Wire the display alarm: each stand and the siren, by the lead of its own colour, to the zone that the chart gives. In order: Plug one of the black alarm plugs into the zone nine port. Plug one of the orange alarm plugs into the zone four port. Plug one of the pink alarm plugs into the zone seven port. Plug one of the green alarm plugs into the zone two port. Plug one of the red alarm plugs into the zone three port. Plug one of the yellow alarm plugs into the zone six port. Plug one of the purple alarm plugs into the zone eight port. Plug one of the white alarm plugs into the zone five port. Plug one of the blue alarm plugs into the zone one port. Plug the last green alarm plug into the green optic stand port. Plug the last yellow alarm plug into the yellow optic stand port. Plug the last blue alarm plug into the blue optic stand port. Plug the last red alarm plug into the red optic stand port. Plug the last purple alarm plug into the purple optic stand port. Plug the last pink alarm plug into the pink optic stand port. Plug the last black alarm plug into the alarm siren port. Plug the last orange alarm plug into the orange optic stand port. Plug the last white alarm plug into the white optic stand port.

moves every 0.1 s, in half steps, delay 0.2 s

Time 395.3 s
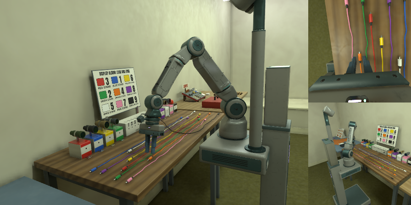C511 R490603483487597478415500552020e550485532

R499518502500500500500
R500508500
hold
hold
hold
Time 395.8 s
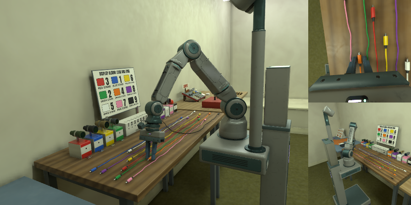C511 R490609483487596477414500552020e546488531

hold
R500500500500500500480
hold
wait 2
R499490502
R494470504
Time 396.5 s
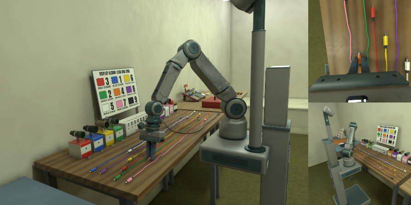C511 R490609483486596477414500552010e546488531

R489438509500502500500
R482410515500506500500
R474394527500516500500
R464392545500530500500
R455402563500542500500
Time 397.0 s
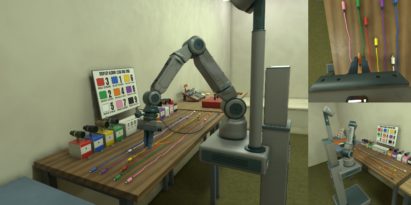C511 R486594485485596478416500555010e552483534

R452420579500550500500
R451442589500552500500
R449462593500552500500
R451474593500554500500
R457482595502554501500
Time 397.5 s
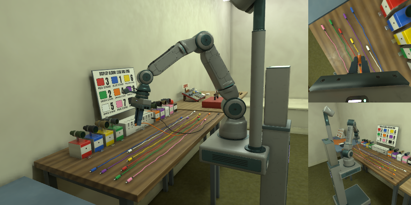C511 R474572505478596485446500584010e563477536

R467486598502552501500
R477490600502552501500
R488494604500552500500
R503500604500552500500
R520508608500552500500
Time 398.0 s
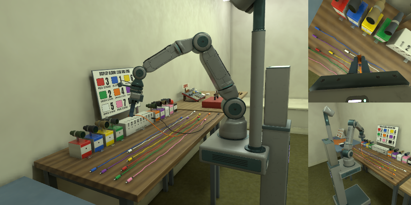C511 R465568532474596498493500600010e562478538

R539516610502554501500
R546528613502552501500
R542542612501546498500
R533558608501534498500
R522574603500518500500
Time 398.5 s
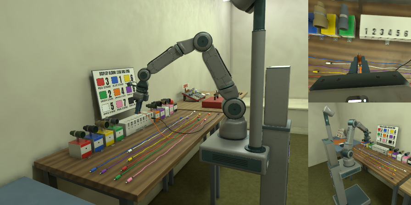C511 R473573562476596511541500591010e565477541

R513580591
R503582577
R497570558
R495550539
R498530525
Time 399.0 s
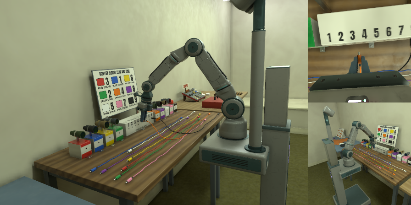C511 R477593586478597513552500586010e557483552

R497518514
R500510506
R499502502
hold
hold
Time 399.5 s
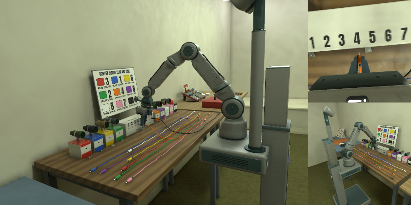C511 R476600591478597513552500586010e552487556

R500500500
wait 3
R494500504
R489500507
R487500508
R487500508
R487500508
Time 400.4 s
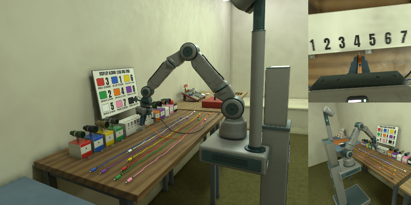C511 R475600592478597513552500586010e551488557

R487500508
R484500509
R483500511
R482500511
R482500511
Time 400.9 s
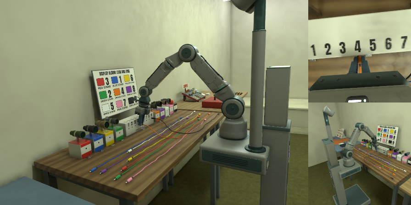C511 R473600594479597513552500586010e549489558

R487500508
hold
hold
R492500504
R497500501
R502500501
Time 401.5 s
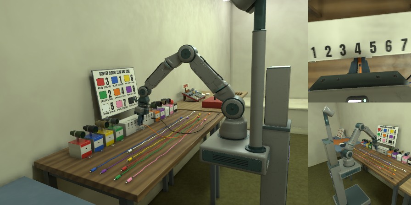C511 R472600594479597513552500586010e548490559

R504500499
hold
hold
R500500500500500500500
hold
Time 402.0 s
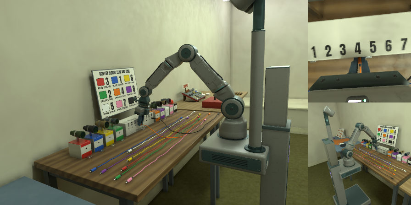C511 R472600594477596513551500586010e549489558

hold
hold
R502500501500500500510
R502500501500500500509
hold
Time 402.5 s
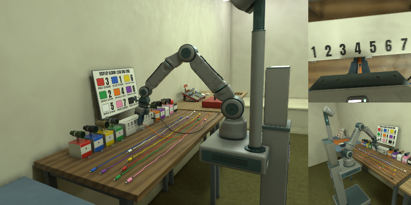C511 R472600594477596513551500586013e549489558

hold
R503492497
R511476491
R521454482
R529430465501494498500
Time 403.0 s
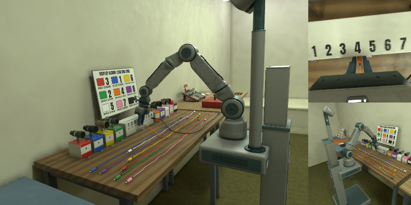C511 R472599594477596513551500586019e550489558

R526426441501486498500
R518446409500478500500
R507472386500472500500
R498490377498468499500
R494498373498466499500
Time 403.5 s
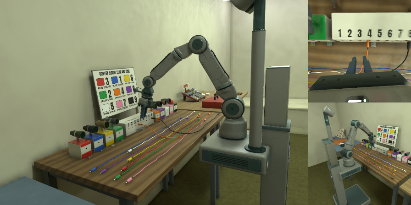C511 R478583577476596511540500591019e562480550

R492502375500464500500
R493502373500460500500
R493502373500458500500
R493502373498458499500
R493504373498458499500
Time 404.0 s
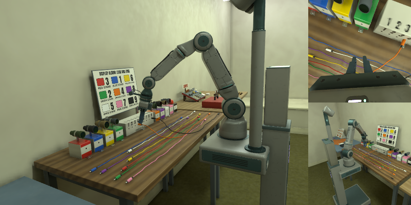C511 R476583543474596502507500600019e565477541

R492504375500458500500
R493502373500456500500
R493500373500456500500
R492502375498456499500
R492502375498458499500
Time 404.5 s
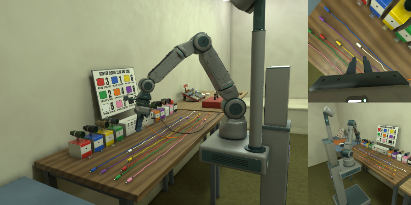C511 R474584508475597492467499594019e561479535

R494502375500460500500
R493502373500460500500
R493502373500462500500
R492504375500464500500
R494508375499466502500
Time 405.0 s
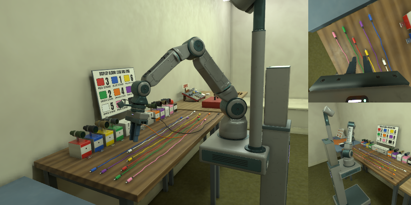C511 R472584474481597483434500575019e550485527

R495520384497472501500
R496540401498476499500
R496550425500482500500
R497544453
R500530475497498501500
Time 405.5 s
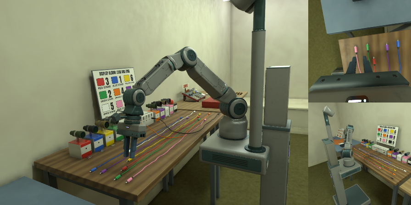C511 R470591443487597479416500554019e538497514

R501518490
R499510496
hold
hold
R500500500
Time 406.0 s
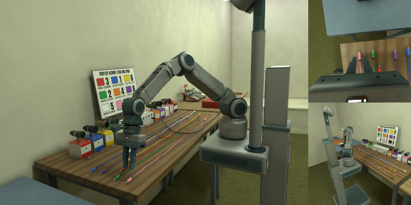C511 R470597438487597478415500552019e534503509

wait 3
R503520499
R501542496502498501500
R501552498
R501548498
R502534501
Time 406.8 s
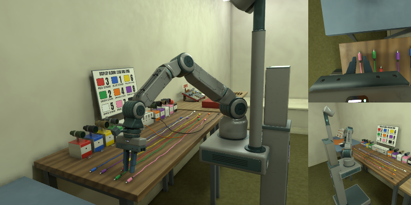C511 R470602437486597478414500552019e533505507

R500518500
R500508500
hold
hold
hold
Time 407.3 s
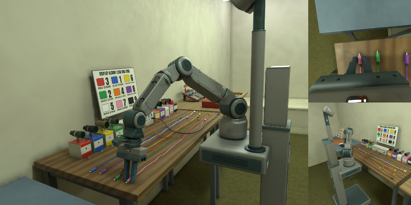C511 R470609437486597478414499551019e531509506

hold
R500500500500500500481
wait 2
R499500502
R497490503
R494470504
R489438509
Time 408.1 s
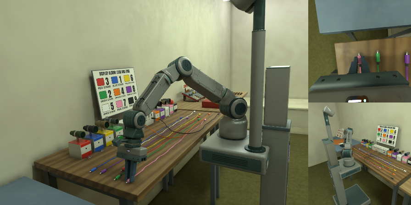C511 R470609437486597478414500551010e531509506

R482408515
R472390526500504500500
R462388538501510498500
R452398555501516498500
R444412572500522500500
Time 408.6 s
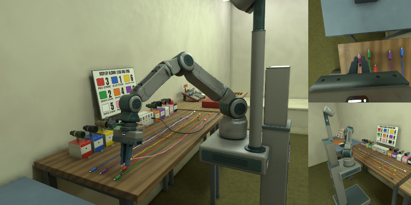C511 R466591441486597478415499552010e534502510

R437426586500530500500
R434442596500534500500
R432456601500534500500
R432462608500536500500
R443466612500540500500
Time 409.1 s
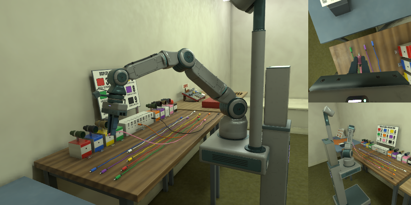C511 R451568461482597482429500571010e535499518

R461472620502540501500
R487478626502542501500
R511488628500542500500
R533496625500542500500
R552502621500544500500
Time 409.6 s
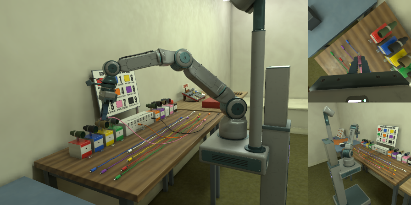C511 R438560492477597490459500591010e535497527

R563506614500544500500
R565508613502542501500
R564510615503540499500
R567510614501540498500
R567510614501540498500
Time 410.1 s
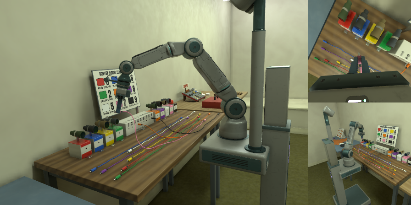C511 R452561525474596500499500600010e552483537

R567508614500538500500
R565510613500534500500
R564512615501532498500
R561520614501530498500
R555530612500526500500
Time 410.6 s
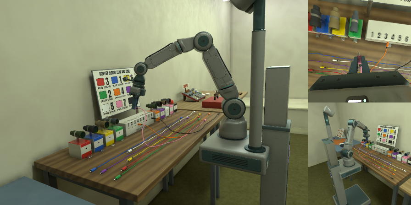C511 R470564556475597509534500594010e566476541

R549544612500518500500
R541556609
R531570601
R523582594
R517586588
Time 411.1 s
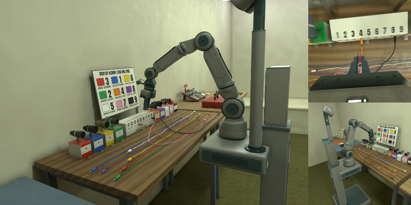C511 R484573586478597513552500586010e569476549

R511584580
R508568564
R506548544
R504528527
R501516515
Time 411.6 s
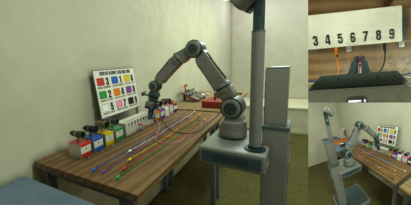C511 R488595609479597513552500586010e560485563

R502508507
R501502503
hold
hold
hold
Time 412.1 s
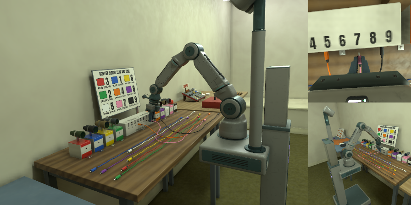C511 R489600613478597513552500586010e558487567

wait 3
R494500504
R490500509
R488502511
R487500508
R485500507
R487500508
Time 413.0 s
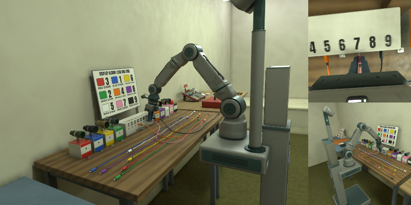C511 R487600615478597513552500586010e557488568

R484500509
R482500511
R482500511
R482500511
hold
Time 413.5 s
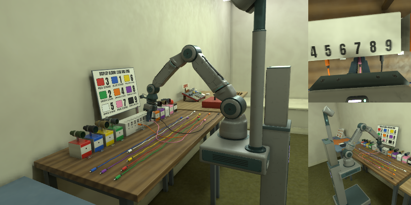C511 R485600616480597513552500586010e555490569

hold
R492500504
R497500501
R500500500
R503500499
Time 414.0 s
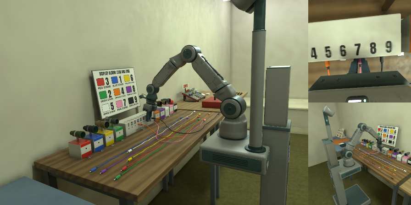C511 R485600616479597513552500586010e555490569

hold
R503500499
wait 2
R503500499500500500510
R503500499500500500509
hold
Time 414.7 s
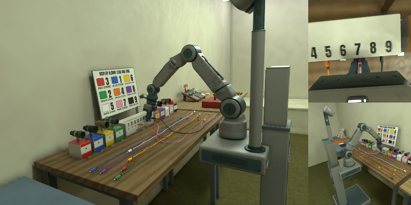C511 R485600616478597514552500586010e556489569

hold
R505490498
R511474493
R527450490500508500500
R546430488500520500500
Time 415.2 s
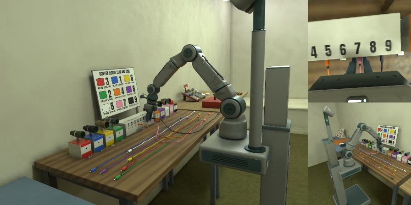C511 R485599616478597514552500586019e556489568

R569428496500532500500
R594450511500542500500
R605476525498548499500
R603492533498550499500
R598500533501550498500
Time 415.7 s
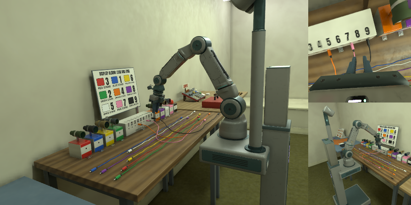C511 R500584615481596518569500572019e569479558

R593504532501550498500
R591504531500550500500
R590502533500550500500
R591504531501550498500
R589504530501550498500
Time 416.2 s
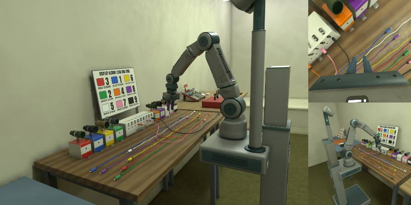C511 R527583624491597524594501533019e577475554

R591502531500552500500
R595502532500552500500
R598508533501550498500
R602514537501550498500
R598526533500546500500
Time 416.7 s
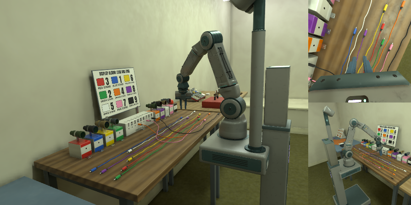C511 R552584632503597525599501485019e581474554

R586544527500538500500
R563550519501528498500
R538540513501516498500
R523526506500506500500
R512516502
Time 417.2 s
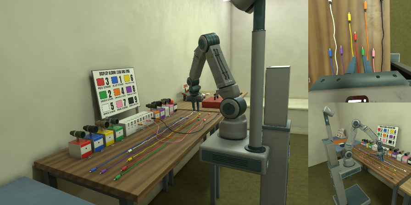C511 R576593640513597522586500449019e578477563

R506510502
hold
hold
hold
hold
